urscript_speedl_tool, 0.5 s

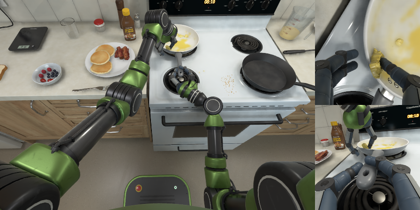R 105 536 511, -21 2 98, 98 0 21, 10, tips 0 -15 144, 12 4 145, -12 20 146. L 43 561 681, -6 98 21, 85 -6 52, 34, tips 0 27 145, 12 -24 147, -12 -24 146. Camera 609, 0 86 51, 100 0 0

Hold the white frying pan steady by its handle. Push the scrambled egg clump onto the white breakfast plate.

speedl(in_tool([0.000, 0.001, 0.000, 0.00, 0.00, 0.00]), a=5) # right
rq_move(255) # right
set_thumb([0.000, 0.000, 0.000]) # right
set_index([0.000, 0.000, 0.000]) # right
set_middle([0.000, 0.000, 0.000]) # right
speedl(in_tool([-0.001, -0.005, -0.022, -0.14, -0.01, -0.03]), a=5) # left
rq_move(191) # left
set_thumb([0.000, -0.003, 0.000]) # left
set_index([0.000, 0.000, 0.000]) # left
set_middle([0.000, 0.000, 0.000]) # left
